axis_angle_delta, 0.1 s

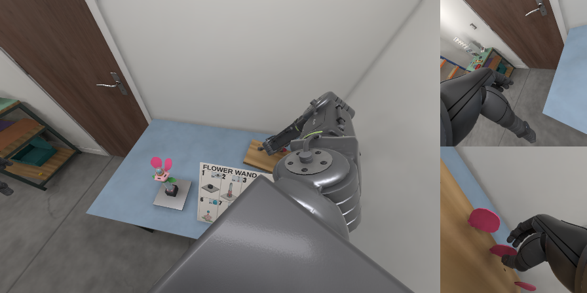R 227 -679 71, -35 -39 -85, 36 -90 26, 21, tips 13 22 104, 20 56 105, 5 57 105, -8 34 55, -18 33 50. L 575 196 425, 0 0 -100, -100 0 0, 81, tips 13 10 103, 18 -89 104, 3 -90 105, -11 -90 102, -24 -88 86. Base. Head -44 51. Camera 107 -54 742, 44 -44 -78, -70 -72 0

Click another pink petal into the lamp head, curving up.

right position: -0.4 -0.5 -0.9; rotation: -0.52 -0.84 -0.12 0.1; gripper: 1.3; thumb: 0.0 0.4 0.0; index: 0.0 -0.5 0.0; middle: 0.0 -0.5 0.0; ring: 0.0 0.0 0.0; little: 0.0 0.0 -0.1
left position: 0.0 0.0 0.0; rotation: -0.65 -0.75 0.05 0.1
base: 0.0 0.0 0.0
